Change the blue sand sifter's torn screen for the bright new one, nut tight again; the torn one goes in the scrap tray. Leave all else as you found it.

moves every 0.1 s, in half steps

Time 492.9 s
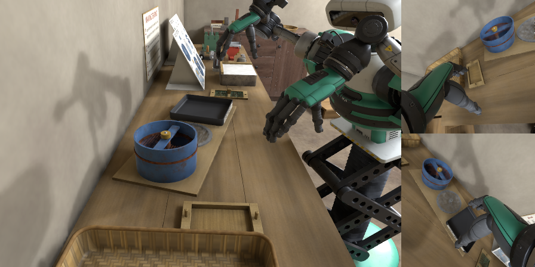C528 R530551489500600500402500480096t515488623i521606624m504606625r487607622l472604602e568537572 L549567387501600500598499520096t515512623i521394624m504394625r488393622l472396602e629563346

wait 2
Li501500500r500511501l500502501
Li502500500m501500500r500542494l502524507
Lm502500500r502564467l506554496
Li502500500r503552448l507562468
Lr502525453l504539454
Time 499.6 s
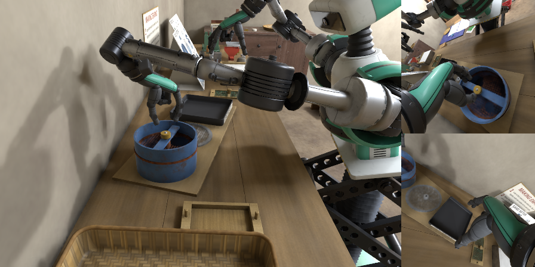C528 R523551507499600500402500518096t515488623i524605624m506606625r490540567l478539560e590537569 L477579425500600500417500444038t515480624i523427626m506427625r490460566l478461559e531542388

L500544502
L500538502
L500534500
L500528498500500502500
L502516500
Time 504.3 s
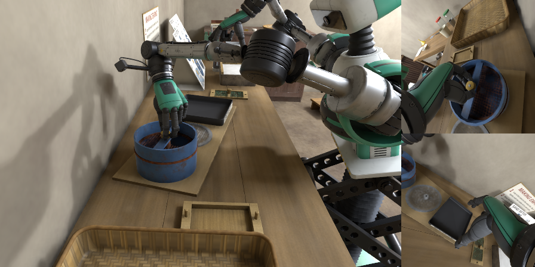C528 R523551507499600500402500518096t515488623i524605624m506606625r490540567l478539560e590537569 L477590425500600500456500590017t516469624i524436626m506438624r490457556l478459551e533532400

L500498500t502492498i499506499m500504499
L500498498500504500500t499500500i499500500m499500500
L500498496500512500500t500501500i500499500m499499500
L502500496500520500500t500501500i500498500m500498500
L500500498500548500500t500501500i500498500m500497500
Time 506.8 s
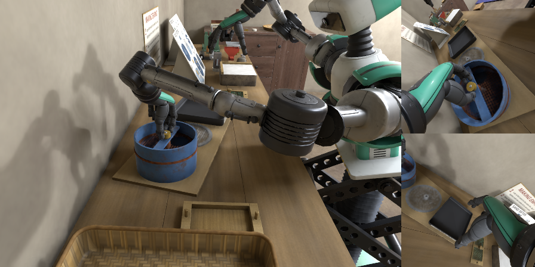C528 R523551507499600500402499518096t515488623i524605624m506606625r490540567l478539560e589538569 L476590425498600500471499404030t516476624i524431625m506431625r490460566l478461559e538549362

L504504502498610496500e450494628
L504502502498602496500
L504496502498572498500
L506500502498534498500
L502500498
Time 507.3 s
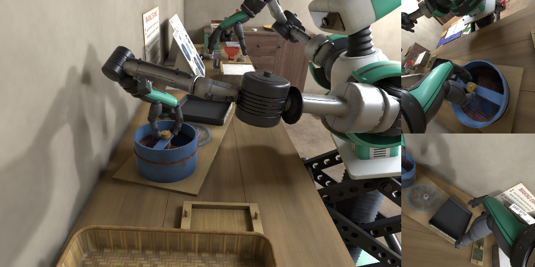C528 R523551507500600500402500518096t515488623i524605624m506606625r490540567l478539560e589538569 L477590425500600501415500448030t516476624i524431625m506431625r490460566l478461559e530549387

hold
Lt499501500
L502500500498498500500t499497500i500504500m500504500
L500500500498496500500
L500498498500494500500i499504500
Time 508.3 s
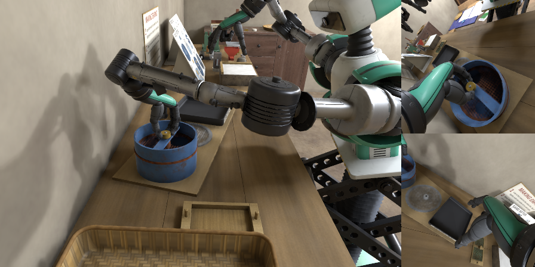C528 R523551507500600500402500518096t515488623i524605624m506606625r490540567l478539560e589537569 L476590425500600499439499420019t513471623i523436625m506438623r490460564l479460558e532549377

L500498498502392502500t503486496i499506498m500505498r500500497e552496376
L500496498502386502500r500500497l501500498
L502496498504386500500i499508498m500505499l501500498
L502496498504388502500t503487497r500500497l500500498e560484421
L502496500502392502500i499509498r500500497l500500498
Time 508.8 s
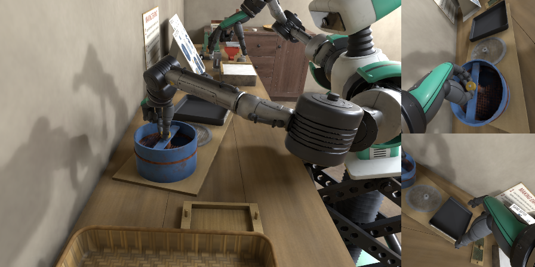C528 R523551507500600500402500518096t515488623i524605624m506606625r490540567l478539560e589538569 L476590424500600499536499407018t514470623i523436625m506438624r490460560l479460554e546547351

L502496500502400502500t504486496m500505498l500500498
L502496500502404502500r500499497l500499498
L502498500502404502500e512468499
L502498502502404502500
L502498502500400500500m499506498r500499499l500499499
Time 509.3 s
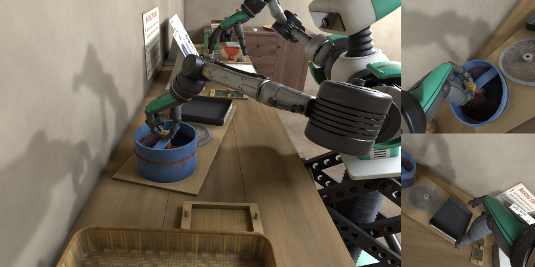C528 R523551507500600500402500518096t515488623i524605624m506606625r490540567l478539560e589538569 L476590424500600500592500460017t513470623i524436625m507439624r490459557l479459552e551540347

L502498502500392500500e469462551
L502498502500386502500
L502498502498384502500t505486496m500505498r499499499e456460586
L500498502498384500500
L500498502498386500500
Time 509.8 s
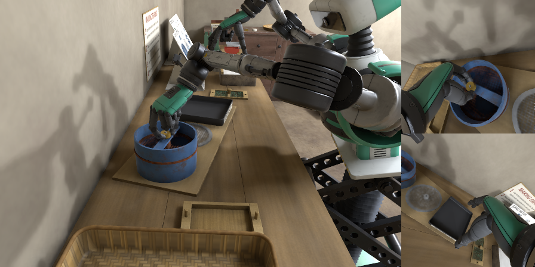C528 R523551507500600500402500518096t515488623i524605624m506606625r490540567l478539560e589538569 L477590424500600501576499565017t514470624i524436625m506439624r490458556l478459551e542531365

L500498502498386500500e459496604
L500498502498384500500e469498601
L500498502498384500500e479494603
L500498502500386500500e485498597
L500498502500400500500
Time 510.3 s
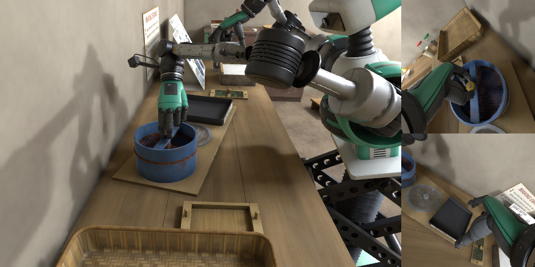C528 R523551507500600500402500518096t515488623i524605624m506606625r490540567l478539560e589538569 L477590425499600500484500599017t514470624i524436625m506439624r490458556l478459551e534530390

Re500500500 L500498500500420500500e493512562
L500498500500452500500
L500498500500480500500e501496522
Lt505486496r500499500
L500498498t504491498i499507498m500503499
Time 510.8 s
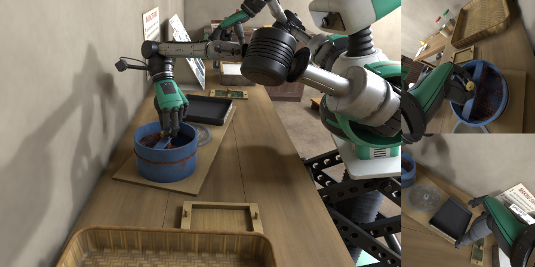C528 R523551507499600500402500518096t515488623i524605624m506606625r490540567l478539560e590537569 L477590425500600500456500590017t515470624i524436625m506439624r490458556l478459551e533531399

Li499506498
Lt501496499i499503499m500501499
L500498500500504500500t499500500i500499500m500499500r500501500
L500498500500512500500t500501500i500499500
L500498500500522500500t500501500i500498500m500498500
L500500498498550500500t500502500i500498500m500497500
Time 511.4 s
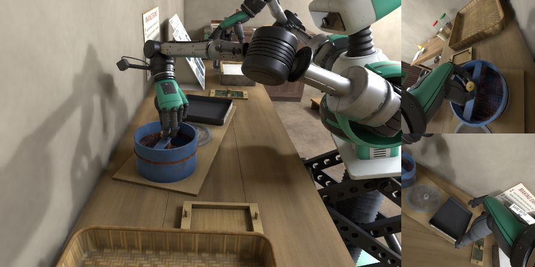C528 R523551507500600500402500518096t515488623i524605624m506606625r490540567l478539560e589537569 L477590425500600500464500593021t515472624i524434625m506438624r490458556l478459551e534530398

L500500498498586500500t500502500i500497500m500497500
L500498498500608500500t500502499i500498500m500497500e528456429
L500496498500612500500m500499500
L500498498500612500500t500501500m500498501r500501502l500501501
L500500500500614500500m500498501l501503503e529506395
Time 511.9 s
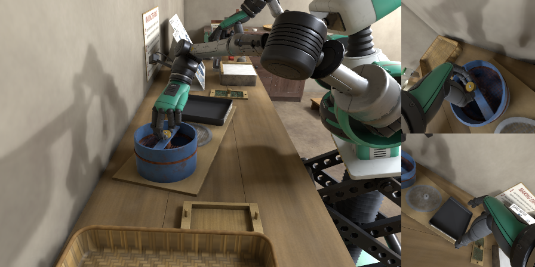C528 R523551507500600500402500518096t515488623i524605624m506606625r490540567l478539560e590537569 L477590424500600500543500590026t515475623i524432625m506434624r490458556l478459551e540522379

L500500500500614500500m500497501r500501506l501502505
L500498498500612502500i500499500
L500498498500612502500e541532406
L498498500500612500500r500500502l500500502
L498498500500608500500r500500502
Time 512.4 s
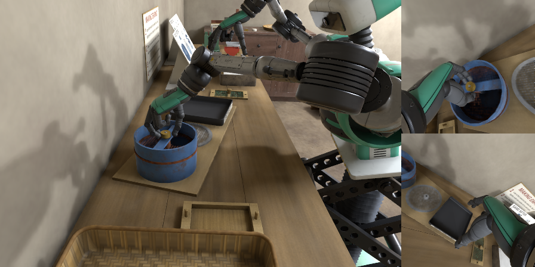C528 R523551507499600500402500518096t515488623i524605624m506606625r490540567l478539560e590537569 L477590425500600499600500498029t514475624i524431625m506431625r490460563l479461557e549530354

L498500498502600500500r500500502l500500502e522544451
L496500498502594498500r500500502
L496500498502592498500r500500502l500500502
Re500500500 L498500500502590500500e482556497
L498500500502594498500e469568512
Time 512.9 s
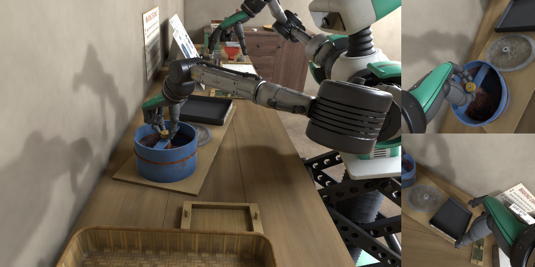C528 R523551507499600500402499518096t515488623i524605624m506606625r490540567l478539560e590537569 L477589425499600499562500422029t514475624i524431625m506431625r490460566l478461559e551541347

L498502498500602498500
L498500500500610498500
L502502502500614498500
L502502504500614498500e437510599
L502502504500614498500e444496615
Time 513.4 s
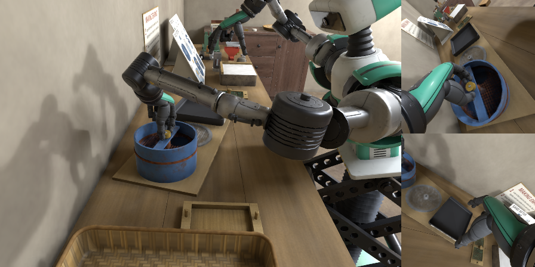C528 R523551507500600500402500518096t515488623i524605624m506606625r490540567l478539560e590537569 L476590424499600499479499402029t514475624i524431625m506431625r490460566l478461560e537550363

L502500502498608498500
L504498502498598498500
L504500502498568498500
L502498502496530498500
hold
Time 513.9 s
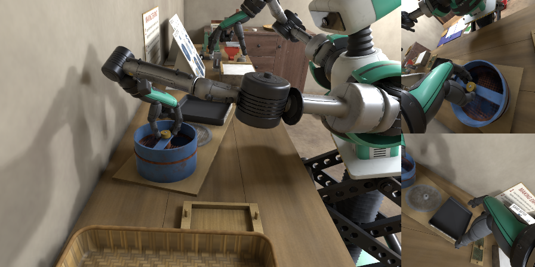C528 R523551507500600500402500518096t515488623i524605624m506606625r490540567l478539560e590537569 L476590425499600501415500447029t514475624i524431625m506431625r490460566l478461560e530549387

L502500498
hold
L502500500500500500500
hold
Lm500501500
Lt501496500i500504500m500504500
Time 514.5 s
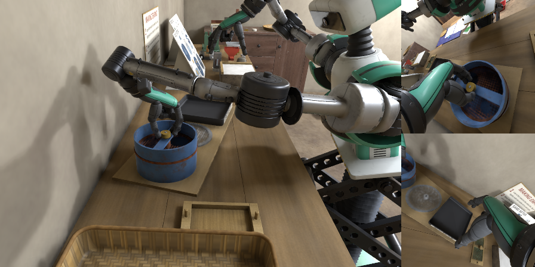C528 R523551507500600500402500518096t515488623i524605624m506606625r490540567l478539560e590537569 L477590425500600500415500448029t514475624i524431625m506432625r490460566l478461560e530549387

L500498500500498500500
L500500500500494500500i500504500m500504500
L500500500500490500500t500502500i500504500m500504500
L500498500500478500500t500498500i500501500m500501500e503496474
L500498500500462500500t501492498i499502499m500502499r500500498l501500498
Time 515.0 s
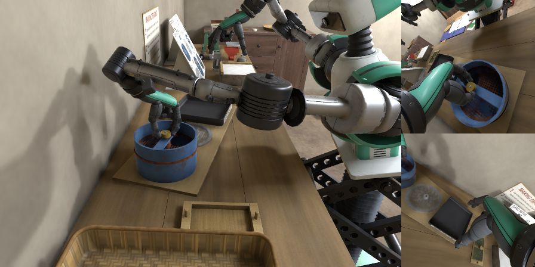C528 R523551507500600500402500518096t515488623i524605624m506606625r490540567l478539560e590537569 L476590425500600499422499438022t514474624i524436625m506437625r490460566l478461560e530549384

L500498498500434500500t501487497i499503498m500503498r500500497e522496417
L500498498502408500500t502487497i499505499m500504498l501499497
L502498498502392500500t502486496i499506498m500504498r500500497
L502496498502386502500t503486496i499507498m500505498r500500497l501500497e562490387
L502496500502386502500l500500498
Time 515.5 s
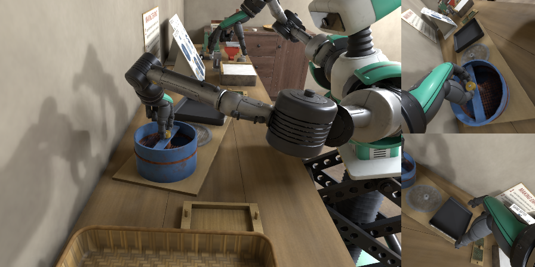C528 R523551507500600500402500518096t515488623i524605624m506606625r490540567l478539560e590537569 L476590425500600498488498401019t514470623i523436625m506437624r490460562l479460556e540548359

L502496500504388502500t503485496i499508498m500507498r500500497l500500498
L502496500504394502500l500500498e551478444
L502496500504400502500r500499497l500499498
L504498502502404502500
L504498502502406500500
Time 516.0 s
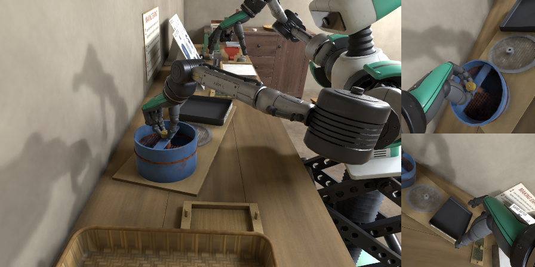C528 R523551507500600500402500518096t515488623i524605624m506606625r490540567l478539560e590537569 L476590424500600500579499439018t513470624i523436625m507438625r490459558l479459553e551543346

L502498502500406500500t504485496m499507497r500499498l500499498e497468514
L502498502500398500500
L502498502498390502500
L502498504498386502500r499499499e458458574
L502498504498386502500
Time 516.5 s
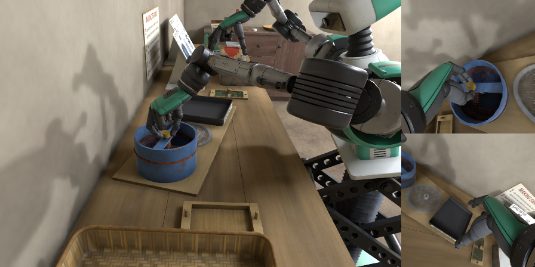C528 R523551507499600500402500518096t515488623i524605624m506606625r490540567l478539560e590537569 L477590424500600501595499530018t514470624i523436625m506438624r490458556l478459551e546534356

L502498504500386500500e453472600
L502498504500384500500
L500498504498384500500
L502498504498386498500e469494607
L502500502498386498500e479492605
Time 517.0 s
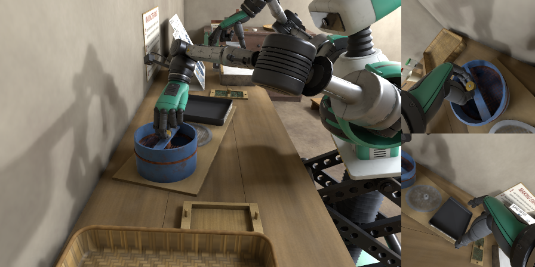C528 R523551507499600500402499518096t515488623i524605624m506606625r490540567l478539560e590537569 L477590424500600501522499598018t515470624i523436625m506438624r490458556l478459551e536531381

L500498502498386500500e485502597
L500498502500402500500
Re500500500 L500498502500426500500e493510558
L500498500500456500500
hold
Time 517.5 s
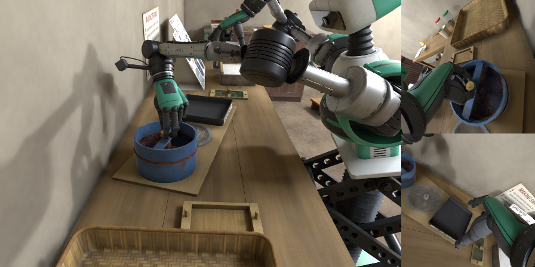C528 R523551507499600500402500518096t515488623i524605624m506606625r490540567l478539560e590537569 L477590425500600500456500590018t515470624i523436625m506438624r490458556l478459551e533532398

hold
L500498500500500500500
Lt501486496m500505498r500499500
Lt501488497i499508498
L500498500500502500500t500495499i500503499m500502499
L500498500500504500500t500501500i500499500m500499500r500501500
L500498500500512500500e506488496
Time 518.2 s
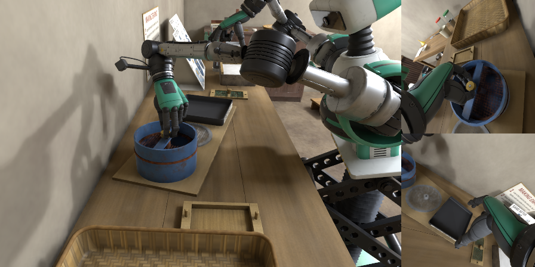C528 R523551507500600500402500518096t515488623i524605624m506606625r490540567l478539560e590537569 L477590425500600500457500590020t515471624i524435625m506438625r490457556l478459551e533532399

L500500498500524500500t500502500i500498500m500498500
L500500498500556500500t500502500i500498500m500498500
L500498498500590500500t500503500i500497500m500497500e521460445
L502496500500608500500i500499500m500497500r500500501l500500501
L502498498498612500500e532464421
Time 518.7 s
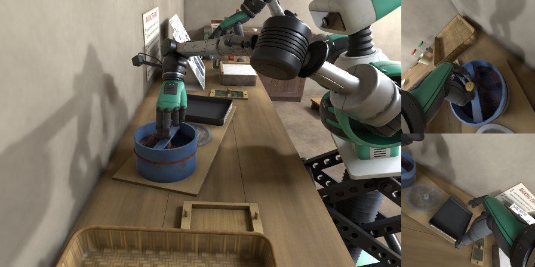C528 R523552507500600500402500518096t515488623i524605624m506606625r490540567l478539560e589538569 L477590425500600500515500599026t515474624i524432625m506434625r490458556l478459551e537524388

L500498498498612500500m500498500r500500503l500500502
L500500498500614500500i500499500r500501504l500500503e529508395
L500498500500614500500m500498500r500501503l501502505
L500500498500612502500r500503504l501501503
L498498500500612500500r500502504l500500503e541534404
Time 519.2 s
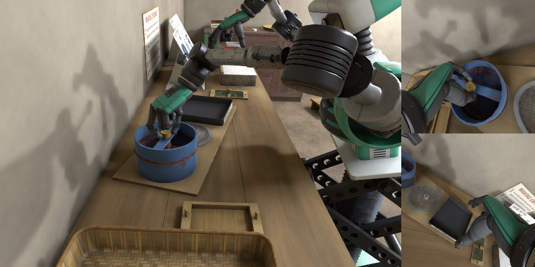C528 R523551507500600500402500518096t515488623i524605624m506606625r490540567l478539560e589538569 L477590424500600499593500537029t515475624i524431625m506431625r490460561l478460556e546526363

L498498500500612500500l500500502
L498498498502606500500r500500502e533540434
L498500498502598500500r500499502
L498500498502594500500l501500501
L498502498502592498500
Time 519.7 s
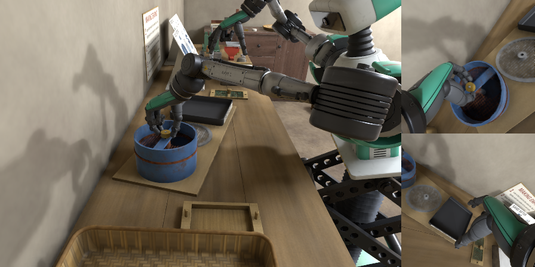C528 R523551507499600500402500518096t515488623i524605624m506606625r490540567l478539560e589537569 L477589425500600499584500445029t515475624i524431625m506431625r490460565l478460558e552536348

Re500500500 L496502500502590498500e480560499
L496502500500596498500l500501501e465568516
L498504498500604498500
L500500500502610498500
L502500502500612498500
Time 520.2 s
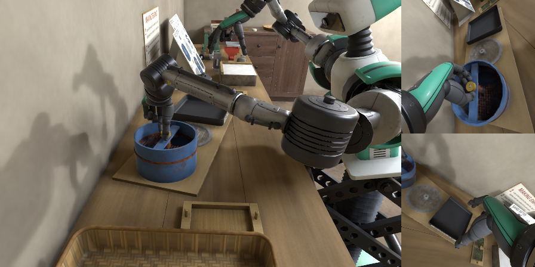C528 R523551507499600500402499518096t515488623i524605624m506606625r490540567l478539560e590537569 L476590424499600499508499400029t515475624i524431625m506431625r490460566l479461559e543549354

L502500504500614498500e437508603
L502502504498614498500e442494619
L504500504498608498500
L504498502498598498500
L504498502498564498500
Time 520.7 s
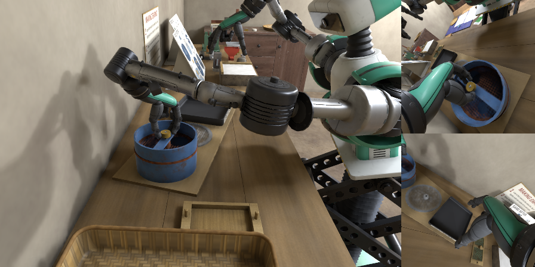C528 R523551507500600500402500518096t515488623i524605624m506606625r490540567l478539560e590537569 L476589425499600501421500438029t515475624i524431625m506431625r490460566l479461559e530549382

L504500502498526498500
L502500498
hold
Lt500499500i500501500
Lt500496500i500504500m500504501
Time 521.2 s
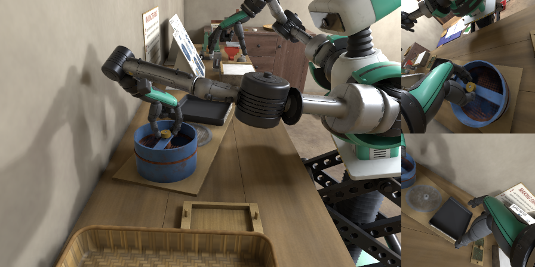C528 R523551507500600500402500518096t515488623i524605624m506606625r490540567l478539560e590537569 L477590425500600501415500448029t515475624i524431625m506431625r490460566l479461559e529549387

L500500500498498500500
L500500498498494500500t500501500i500505500m500504500
L500498500500490500500t500499500i500499500m500501500e502494490
L502498500500476500500t501494499i500501500m500502499l500500499e505494470
L502498500500460500500t501487497i499504498m500505498r500500497l501500497
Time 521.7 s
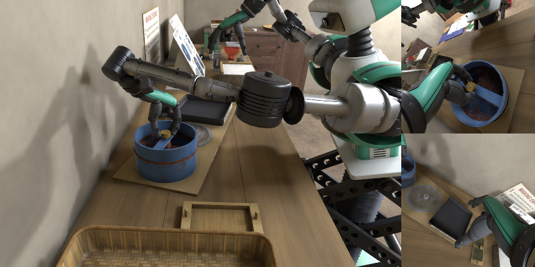C528 R523551507500600500402500518096t515488623i524605624m506606625r490540567l478539560e590537569 L476589425500600499420499440024t515474624i524435625m506435625r490460566l478461559e530548384

L500500498502432500500t502483496i499507498m500507497
L500500498502404500500t503483495i499507498r500500497e538500386
L500498498502390500500i499507498r500500497l501499498
L502498498502386500500i499509498m500505499l501499498e562490389
L502498500502386502500r500500497l500500498
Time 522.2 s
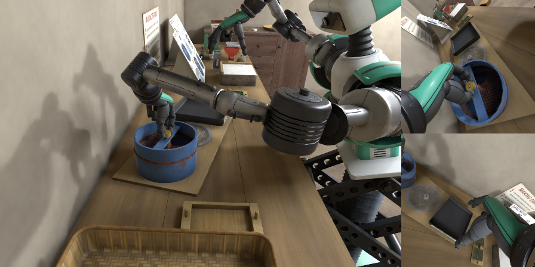C528 R523551507500600500402500518096t515488623i524605624m506606625r490540567l478539560e590537569 L476590424500600498490498401018t513470624i524436625m506438624r490460561l479460555e540548358

L502498500502388502500m500506498r500500497l500500498
L502498500504394502500
L502498500504402502500t504485496r500499497l500499498e536474466
L502498500502404502500
L502498500500404500500
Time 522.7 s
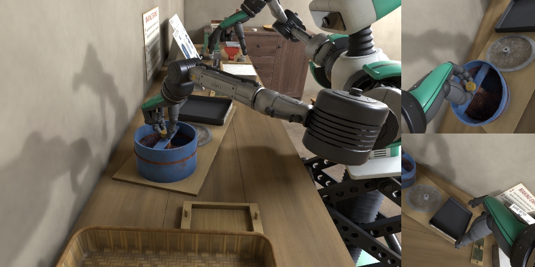C528 R523551507500600500402500518096t515488623i524605624m506606625r490540567l478539560e590537569 L476590424500600499575499434018t513470624i524436625m506438624r490460557l479460552e551542346

L502498502500404500500t505485496r500499499l500499499e497468514
L502498502500398502500
L502498502500390502500
L502498502500386500500i498509497r499498499e458460574
L502498502498386500500
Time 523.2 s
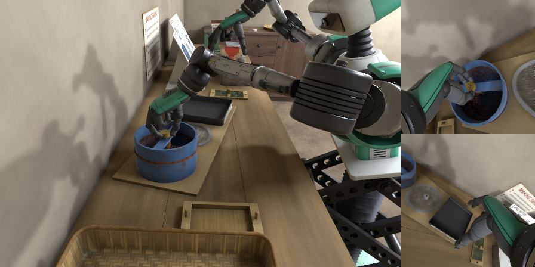C528 R523551507499600500402499518096t515488623i524605624m506606625r490540567l478539560e590537569 L477590424501600501599499512018t514470624i524436625m506438624r490459557l478459551e546534356

L502498502498386500500e455468600
L502498504498384500500
L500498502498384500500
L502500502498386500500e471496603
L502500502498386500500e481492603
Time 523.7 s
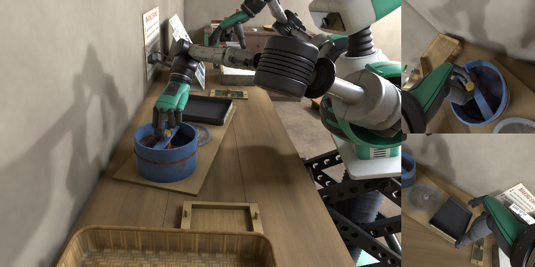C528 R523551507500600500402500518096t515488623i524605624m506606625r490540567l478539560e590537569 L477590424500600500530500595018t514471624i524436625m506438624r490457556l478458551e536530381

L500498502500386500500e481508595
L500498502500404500500e486518573
L502500500500428500500e495508558
L500498500500460500500
L500498500500486500500
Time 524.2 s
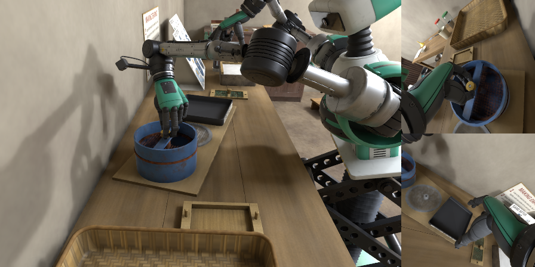C528 R523551507500600500402500518096t515488623i524605624m506606625r490540567l478539560e590537569 L477589425500600499456500590018t515471624i524436625m506439624r490457556l478458551e533532399

hold
L502500498500500500500
hold
hold
L500498500500502500500t502487497i498507498m500503499
L500498500500506500500t501495499i499503499m500501499
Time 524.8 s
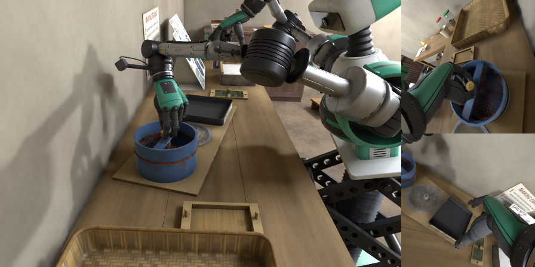C528 R523551507500600500402500518096t515488623i524605624m506606625r490540567l478539560e590537569 L477589425500600500456500590018t515471624i524436625m506439624r490457556l478458551e533532399

L500498500500514500500t500501500i500499500m500499500
L500500500500528500500t500501500m500499500e509482486
L500500498500562500500t500502500i500499500m500498500
L500498498500594500500t500502500i500498500m500498500
L500498498500610500500t500503500i500497500m500497500e528458427
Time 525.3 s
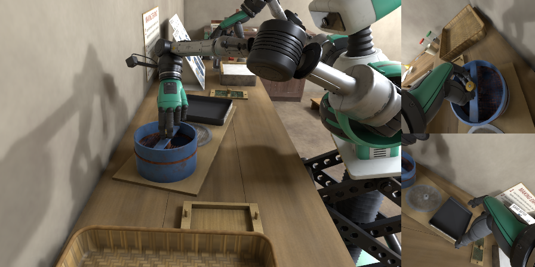C528 R523551507500600500402500518096t515488623i524605624m506606625r490540567l478539560e590537569 L477590425500600500498500600023t515473624i524434625m506436624r490457556l478458551e536526391

L500498498498614500500i500498500
L500498498498614500500m500497500r500501502l500501502
L500498500500612500500m500497501r500502506l500501503e529512393
L500498500500612500500r500501505
L500500498500612500500i500499500r500501503l501501505e539528398
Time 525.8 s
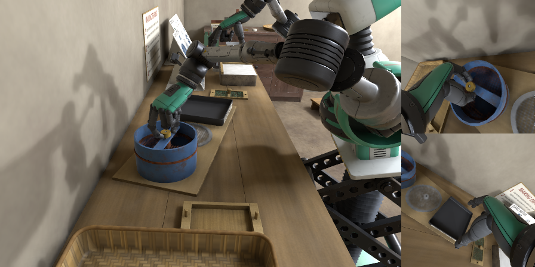C528 R523551507500600500402500518096t515488623i524605624m506606625r490540567l478539560e590537569 L477589425501600499580500560028t515475624i524432625m506432625r490459560l478459554e544525367

L498498498500614500500r500500502l501501504
L498498500502612500500r500500502l501501504
L498500498502604500500r500500502e531544435
L498500498502598500500r500500502
L498500498502594500500r500500502l500500501
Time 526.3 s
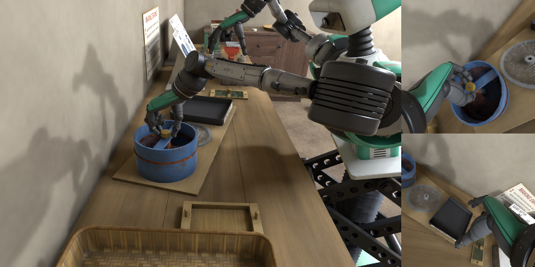C528 R523551507499600500402500518096t515488623i524605624m506606625r490540567l478539560e590537569 L477589425500600499590499457029t515476624i524431625m506432625r490459564l479461559e552534348

L498500500502590500500r500500502
Re500500500 L496500500500590498500e478560503
L496500498500598498500r500501501
L498504498500606496500
L500500502502610498500
